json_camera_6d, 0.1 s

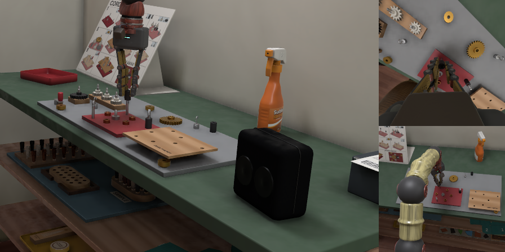R -176 -106 1622, -7 96 25, 96 13 -23, 16. Base. Camera 435, 7 -96 -26
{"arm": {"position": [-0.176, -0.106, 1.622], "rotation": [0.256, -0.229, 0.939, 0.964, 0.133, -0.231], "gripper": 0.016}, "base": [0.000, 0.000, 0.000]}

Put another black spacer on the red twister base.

{"arm": {"position": [-0.176, -0.102, 1.623], "rotation": [0.256, -0.229, 0.939, 0.964, 0.133, -0.231], "gripper": 0.008}, "base": [0.000, 0.000, 0.000]}
